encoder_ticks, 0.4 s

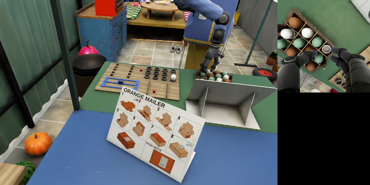R joints 113 7 -114 107 -63 15 -133, 653 127 948, 1 0 -100, 79 -61 0, 44, tips 0 -34 177, 15 33 178, -15 32 178. Torso joints 667. Base. Camera 1977 147 1604, -75 -32 -59, -42 91 3
3333,2126,752,3265,1326,2221,533,44,0,-34,177,15,33,178,-15,32,178,667,0,0,2048

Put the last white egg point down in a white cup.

3347,2226,721,3299,1325,2217,521,45,0,-34,177,15,34,178,-15,33,178,666,0,0,2048
